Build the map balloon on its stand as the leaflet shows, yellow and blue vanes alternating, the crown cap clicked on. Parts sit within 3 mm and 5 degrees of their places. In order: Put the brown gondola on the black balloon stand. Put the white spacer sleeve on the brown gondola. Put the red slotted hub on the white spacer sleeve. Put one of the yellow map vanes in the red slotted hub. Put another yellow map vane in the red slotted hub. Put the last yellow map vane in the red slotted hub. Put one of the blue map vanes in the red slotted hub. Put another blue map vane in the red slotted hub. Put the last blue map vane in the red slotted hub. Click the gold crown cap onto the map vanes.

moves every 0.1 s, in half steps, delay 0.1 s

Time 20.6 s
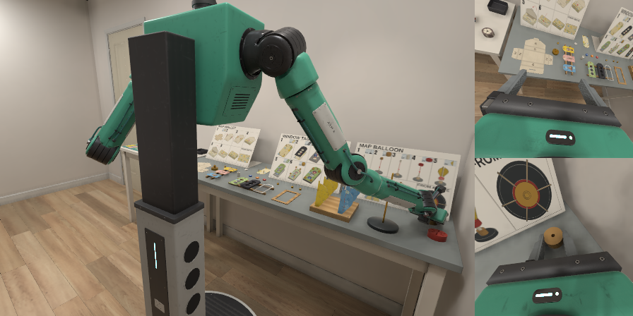C515 R709623469568558546556500417035e589554424 L398553585560561552573485433110e372555471

R498498499500500500490
R498498499500500500490
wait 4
R498476499
R496454495e481514477
R487438486500494500500
R476430477501488498500
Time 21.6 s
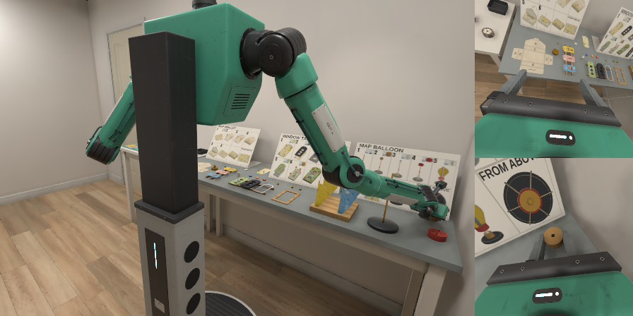C515 R708617468567558546557500418035e586556422 L398553585559561552573485433110e372555471

R465420469501482498500
R458414460501480498500
R456412456500478500500
R455412458502476501500
R453410457502474501500e485492418
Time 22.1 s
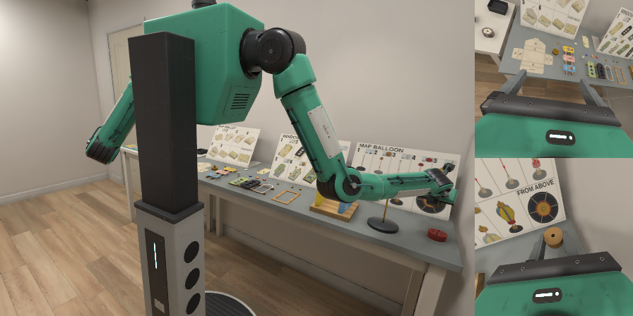C515 R698596459559558556569499428035e577560406 L397553584560561552573485433110e372555471

R453410457503474499500e489486418
R453412457501476498500
R453412457500476500500
R453412457500476500500
R457418459502478501500
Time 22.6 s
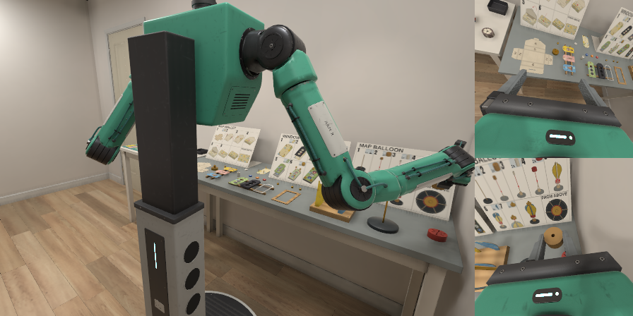C515 R686573448546558568583500444035e574557386 L398553584560561552573485433110e372555471

R464432466502480501500
R472444472500484500500
R480462482501490498500
R486474488501494498500
hold
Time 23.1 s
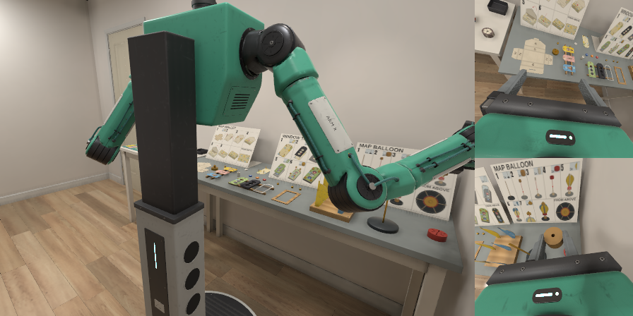C515 R679559441536557573590500456035e573552375 L398553584560561552573485433110e372555471

hold
hold
hold
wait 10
R475500507
R450506515
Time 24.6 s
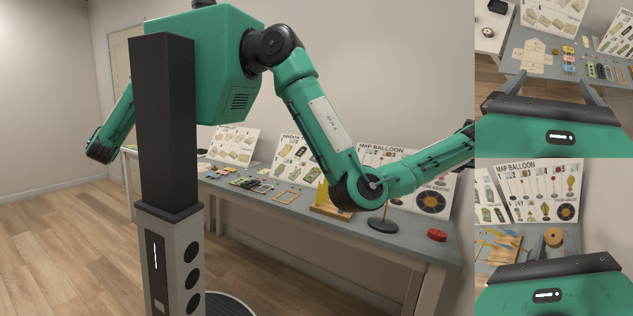C515 R678558440536557574590500456035e573552375 L398553584559561552573485433110e372555471

R423512523
R409512526e428522489
R401514529
R406514527
R425512522
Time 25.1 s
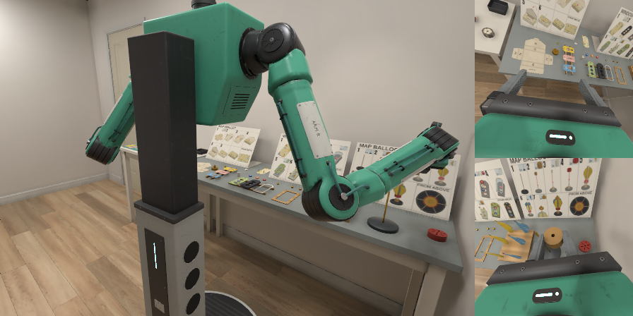C515 R657562447536557573590499456035e557557373 L397553584559561552573485433110e372555471

R449508517501498503500
R474504508
hold
hold
hold
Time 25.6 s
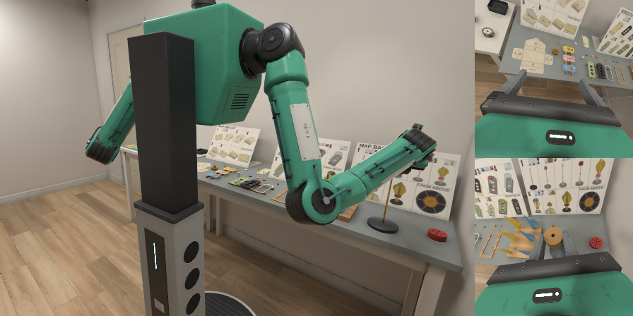C515 R647563450535557574590501457035e548560373 L397553584560561552573485433110e372555471

hold
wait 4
R506500513
R512502528
R517504539
R519506543
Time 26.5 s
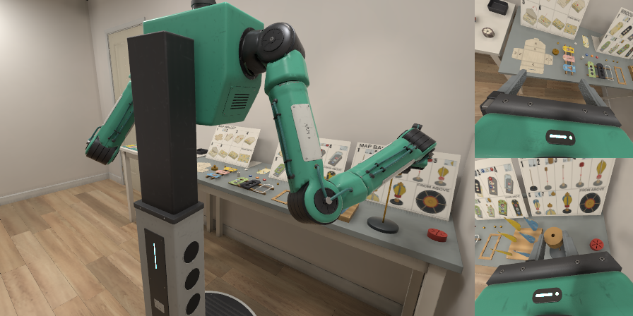C515 R649563453535557574590501457035e550560375 L397553584560561552573485433110e372555471

R516506537
R509506524
R504506509
R501506503
R498506499
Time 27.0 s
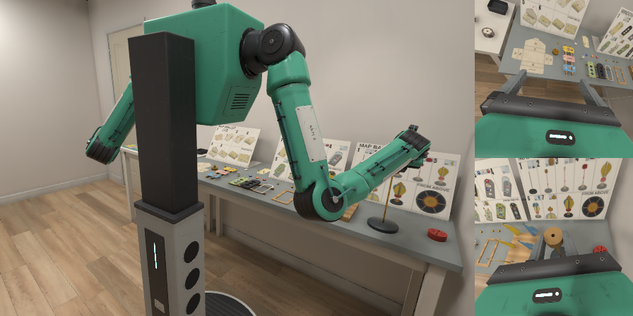C515 R652566461535558574590501457035e554562380 L398553585560561552573485433110e372555471

R498508499
R499508497
R499506497
R499504497
hold
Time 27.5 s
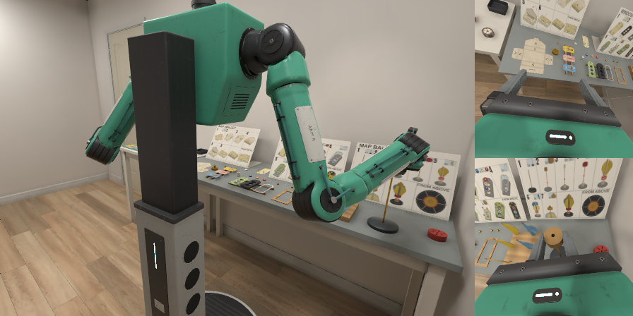C515 R652568461535557574590500457035e554562380 L397553585560561552573485433110e372555471

hold
hold
R500524500
R500552500
R500578500
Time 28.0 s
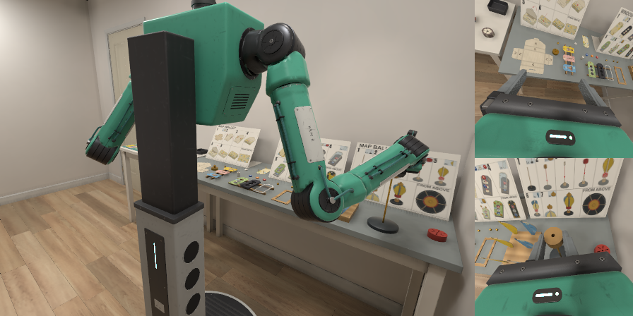C515 R652572461535558574590501457035e553562381 L397553585560561552573485433110e372555471

R500594500
R500606500
R501606498
R501608498e490508517
R500606500
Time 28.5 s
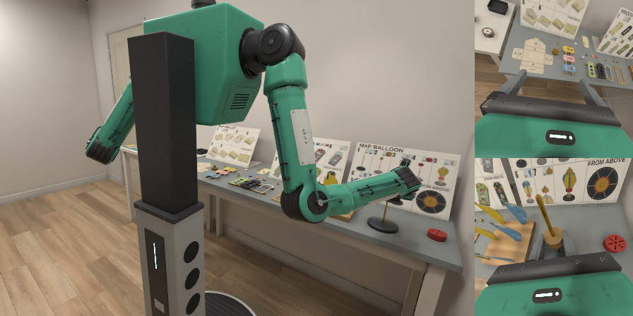C515 R652597461535557574590501457035e548565385 L397553584560561552573485433110e372555471

R500594500
R500578500
R500556500
R501538498
R501518498
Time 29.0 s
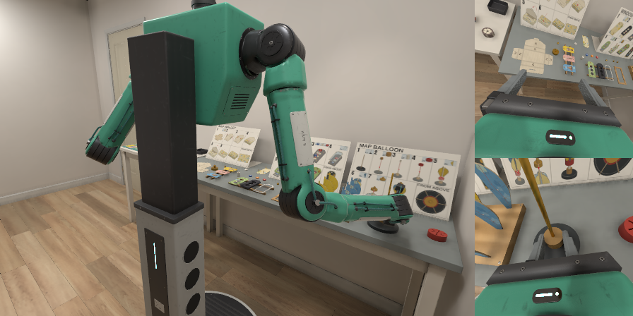C515 R652618461535557574590501457035e547567390 L397553585560561552573485433110e372555471

hold
hold
hold
R501500498500500500500
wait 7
R501500498500500500520
hold
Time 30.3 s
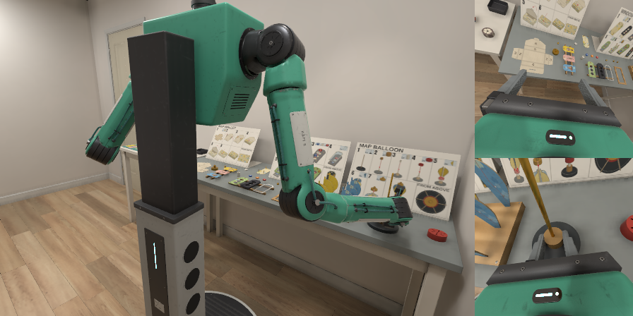C515 R652619461535557574590500457035e548567391 L397553585560561552573485433110e372555471

hold
hold
R496494495
R485478473
R476456454
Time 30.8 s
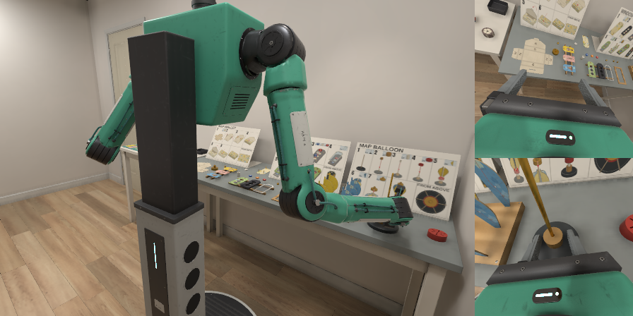C515 R652618460535557574590500457055e548567391 L397553585560561552573485433110e372555471

R475422451
R480394459500500500496
R489378480
R490376501
R474390534500494500500
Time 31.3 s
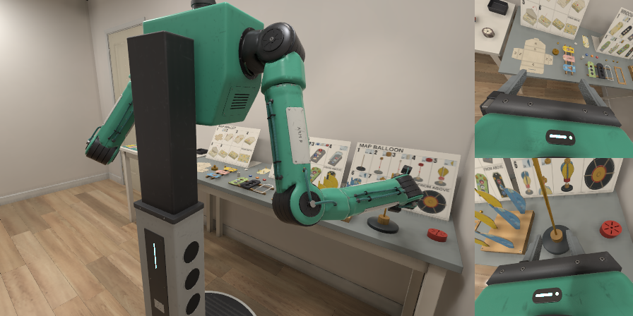C515 R647594451535557574590500457051e541563378 L397553584560561552573485433110e372555471

R449416561500490500496
R428452586499486502500
R419482597497484501500
R416496602497484501500
R415500601499484502496
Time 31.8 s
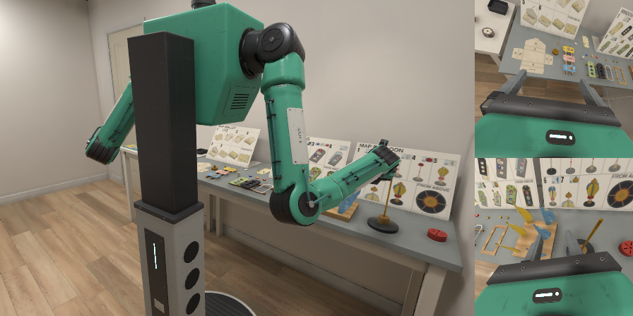C515 R631579470527559576594500466047e540564379 L397553585560561552573485433110e372555471

R414500603499484502500
R415498601497484501500
R415498601498484499500e487516548
R413500600500484500500e485514551
R416500599499484502500e485514558
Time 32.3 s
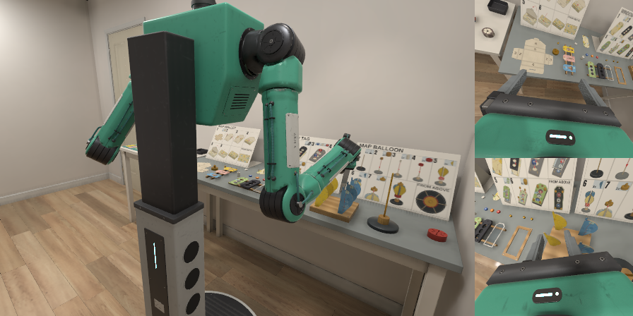C515 R608580497516561578598499480043e535569392 L397553585560561552573485433110e372555471

R416498599497486501497e484512565
R416498599497486501500e484510565
R414498598497484501500
R413498600497484501500
R418500596497484501500
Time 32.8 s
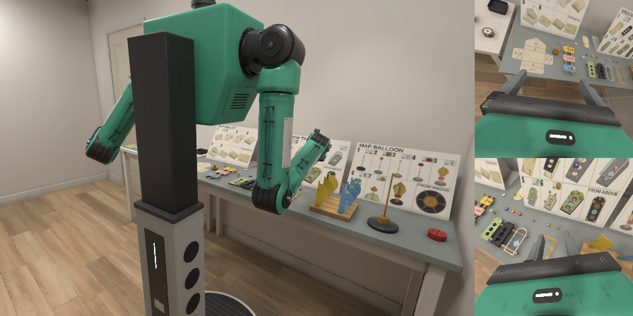C515 R585580524505563578600500493040e530572409 L397553585560561552573485433110e372555471

R420502592499486502500e486502568
R427508583500486500500e490500559
R444520562498488499500e491498541
R463530541500492500500e495496525
R483530518500494500500
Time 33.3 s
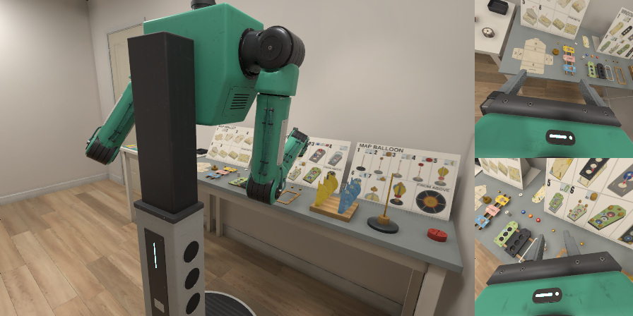C515 R567583546496564577600500505040e526572425 L397553585560561552573485433110e372555471

R493522505
R498510499
R499504497
hold
hold
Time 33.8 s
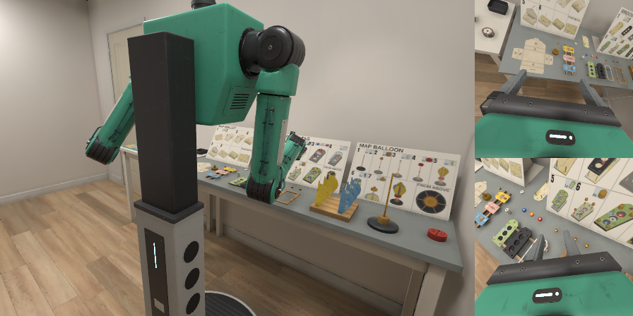C515 R565587548495564577600500507040e526572426 L397553585560561552573485433110e372555471

R502498497
hold
R502498497
R504498498
hold
R502498497
hold
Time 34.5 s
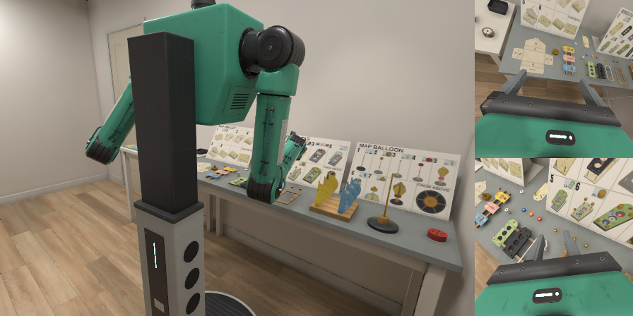C515 R566587548495564577600500507040e526572426 L397553585560561552573485433110e372555471

hold
B500503500
B501511500
B502523500
B503535500
B504545500
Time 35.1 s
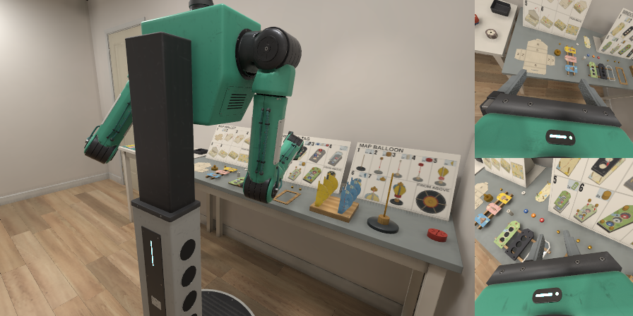C515 R561587551494564577600500507040e523572429 L393552588559561552573486433110e369555473

B505553500
B505559499
B505564499
B505566499
B505566500
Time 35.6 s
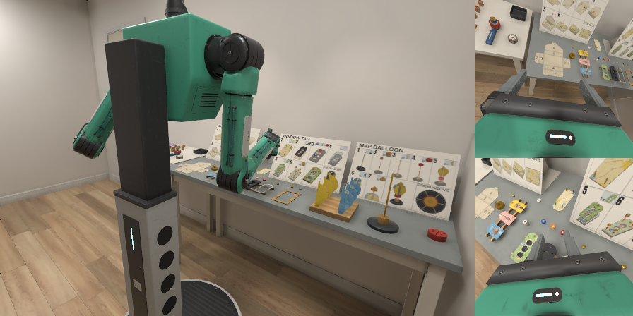C515 R537587570495564577600500507040e500572446 L369553607560561552573485433110e346555491

B505563500
B505559500
B505551500
B504544500
B503533499
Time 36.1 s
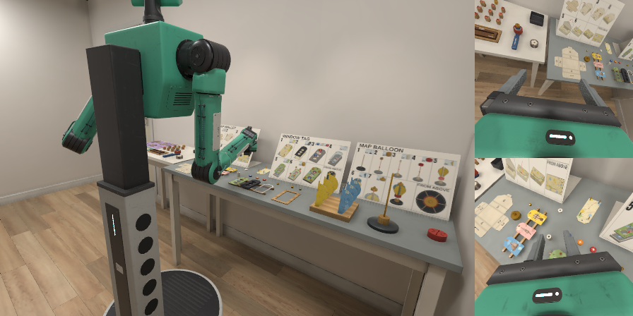C515 R512587589495564577600499507040e475572465 L344553626560561552573485433110e321555511

B501523499
B501511500
hold
hold
hold
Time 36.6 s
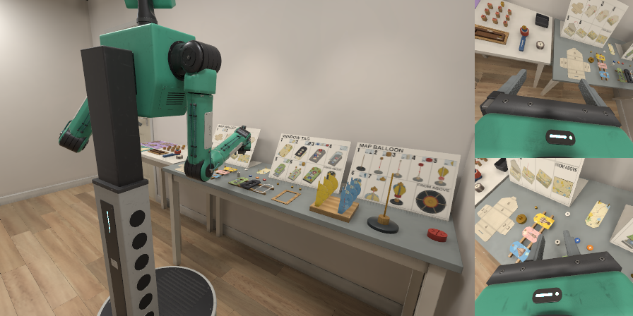C515 R507587593495564577600500507040e467572471 L338553631560561552573485433110e313555517

L497500501
hold
hold
hold
hold
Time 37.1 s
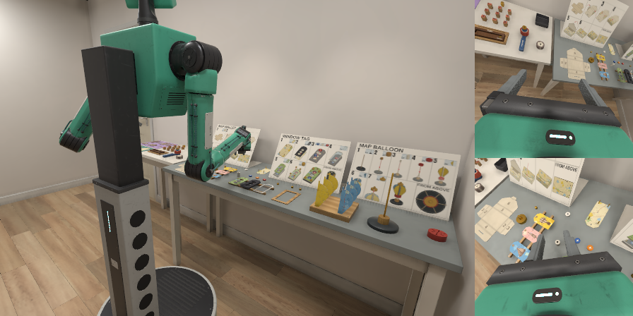C515 R506587594495564577600500507040e467572472 L338553631560561552573485433110e313555517

hold
hold
R501524498500492500500
R503550499500484500500
R507574499500478500500
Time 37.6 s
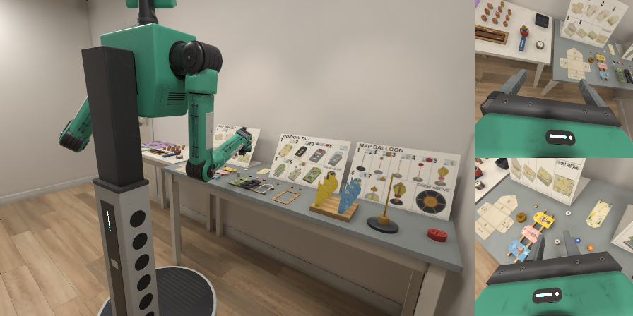C515 R507591594492564576599499511040e468572471 L338553631560561552573485433110e313555517

R507584499500474500500
R506578497500476500500
R505562499502480501500
R504542498500486500500
R502524497500492500500
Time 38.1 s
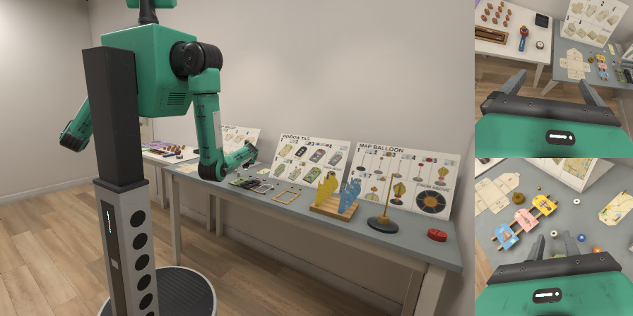C515 R508610594477564573595500530040e480572470 L339553631560561552573485433110e313555517

R500508496500496500500
Re510500499
hold
R501498498
hold
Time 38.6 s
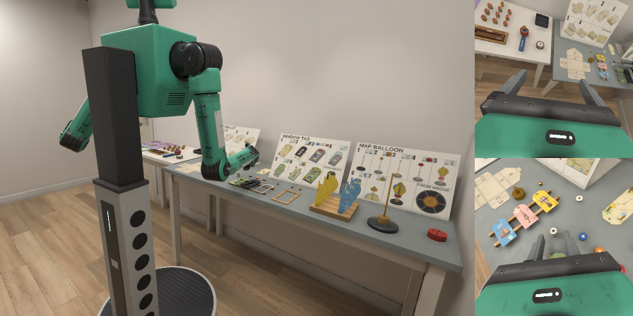C515 R508612594475564573594500533040e483571470 L338553631560561552573485433110e313555517

hold
R498500499
hold
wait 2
R495510509
R491524520
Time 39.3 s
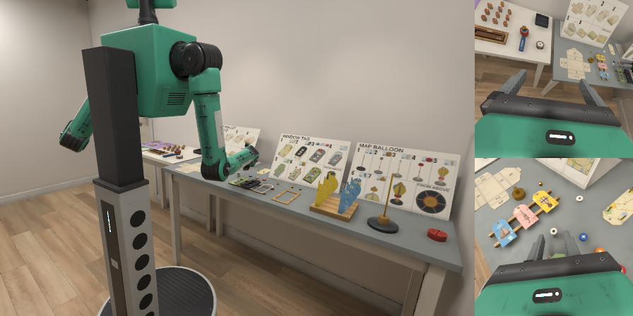C515 R508612594475564573594500533040e483571470 L338553631560561552573485433110e313555517

R487534527
R489538528
R490536522
R494528510
R499514502
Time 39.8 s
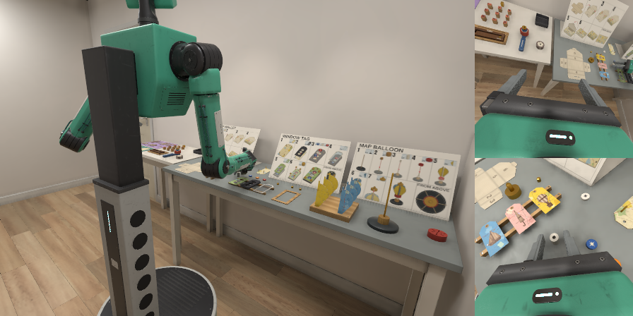C515 R505622601475564572594500533040e482571477 L338553631560561552573485433110e313555517

hold
R501498498
R501498498500500500461
hold
hold
R499498497
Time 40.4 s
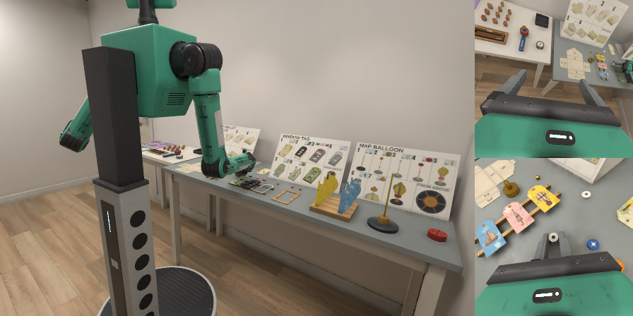C515 R505623602475564572594500533017e482571478 L338553631560561552573485433110e313555517

hold
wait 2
R502476497
R507452492
R522444473500504500500
R539450451500510500500
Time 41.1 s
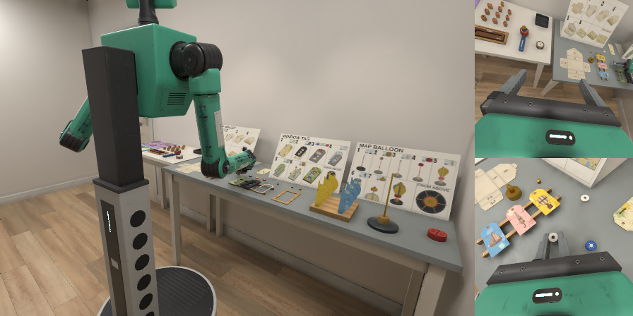C515 R505618601475564572594500533017e481571477 L338553631560561552573485433110e313555517

R556456431502516501500e506504441
R564456419502518501500
R572456414500518500500
R571458416500518500500
R568458417500518500500
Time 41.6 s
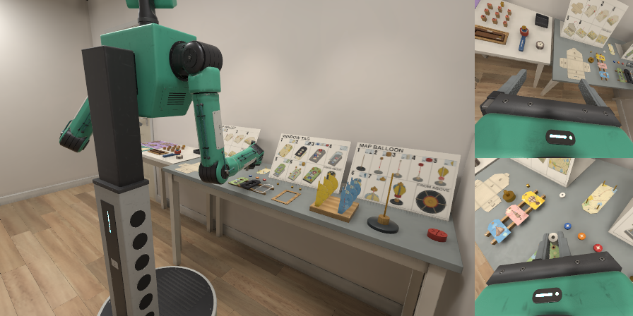C515 R520606584485564575598500520017e482572462 L338553631560561552573485433110e313555517

R568458417500518500500
R571456416500518500500
R571458416500520500500e511490444
R570458413500520500500
R570456413502518501500
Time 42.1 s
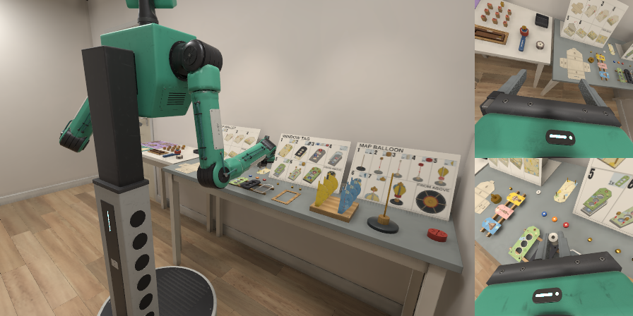C515 R538595562498564576600500503017e484570447 L338553631560561552573485433110e313555517

R569456415502518501500
R568458417500518500500
R569458415498518499500
R569456415500518500500
R570458413500520500500
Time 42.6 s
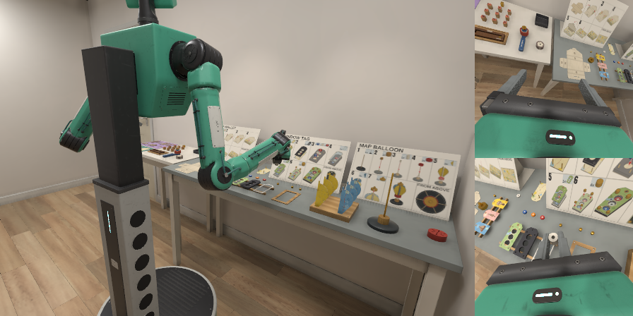C515 R557584540510564576599500486017e486567435 L339553631560561552573485433110e313555517

R569456415501520498500e516484461
R569456415500520500500
R569458415500518500500
R569458415500518500500
R564460419500518500500
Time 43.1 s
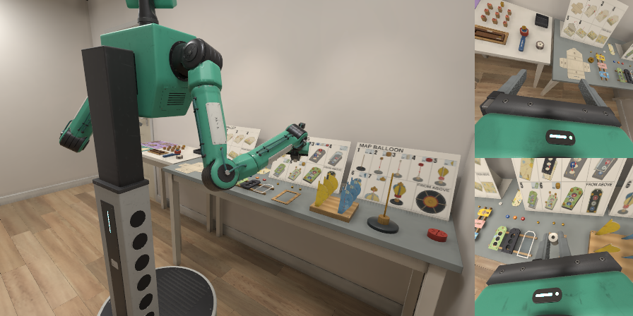C515 R575573518523564573595500469017e491562425 L339553631560561552573485433110e313555517

R556464431500516500500
R546472443500512500500
R531480462501508498500
R518488476498506499500
R507494488
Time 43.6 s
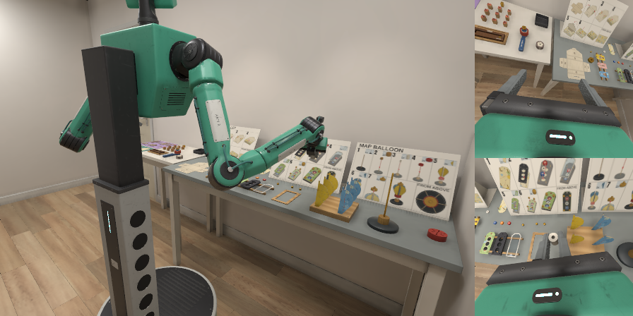C515 R589564502532564570591500458017e495559421 L339553631560561552573485433110e313555517

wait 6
R498500499
hold
hold
hold
B500497500
B499489500
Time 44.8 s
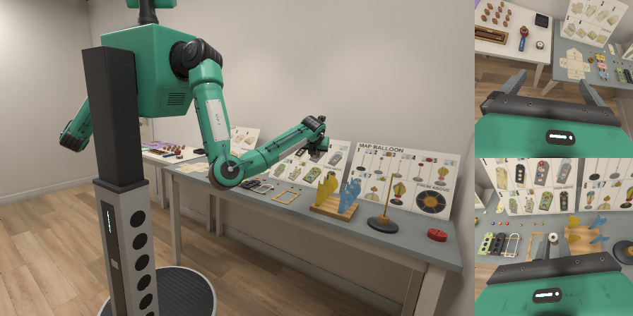C515 R590564500533565569590500457017e495559420 L339553631560561552573485433110e313555517

B498478500
R505502496502500501500 B497466500
B496456500
B495446500
B494439500
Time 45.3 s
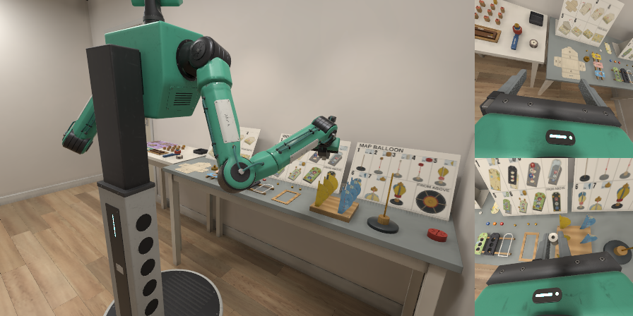C515 R600564492533564569590500456017e506559412 L349553623560561552573485433110e324555509

B494436500
B494434500
B494433500
B494436500
B495440500
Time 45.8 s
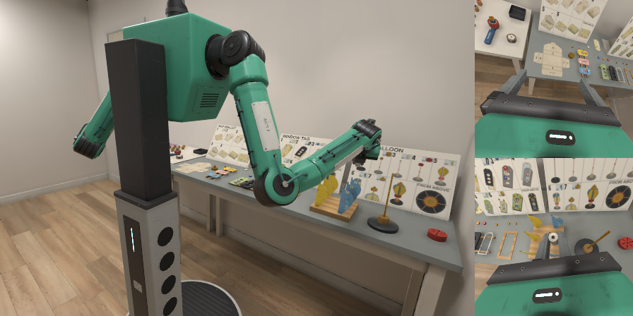C515 R627564471533564569590500457017e532559391 L376553602560561552573485433110e350555488

B495448500
B496457500
B497468500
B498479501
hold
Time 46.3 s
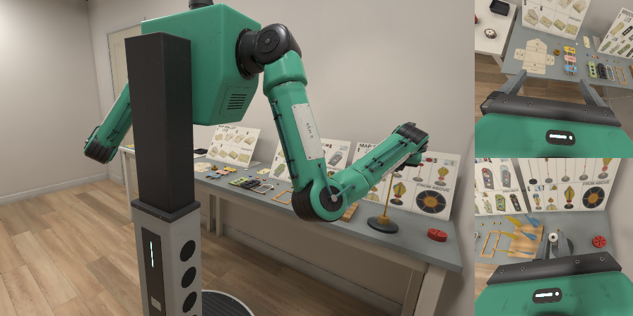C515 R648564455533564569590501457017e552559375 L396552585560561552573486433110e370555472

hold
hold
B500499500
hold
hold
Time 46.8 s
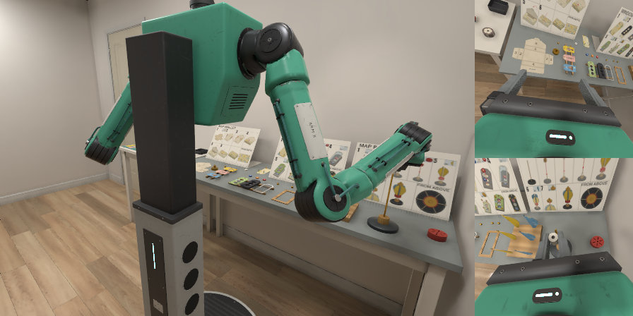C515 R648564455533564569590500457017e554559374 L397553585560561552573485433110e372555471

hold
hold
R507498516
R517502531
R521504532
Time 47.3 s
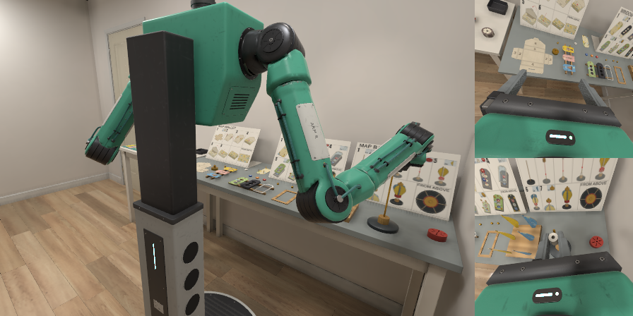C515 R649564455533564569590500457017e555559375 L397553584560561552573485433110e372555470

R517506526
R511506513
R501506503
R497504498
R498506499
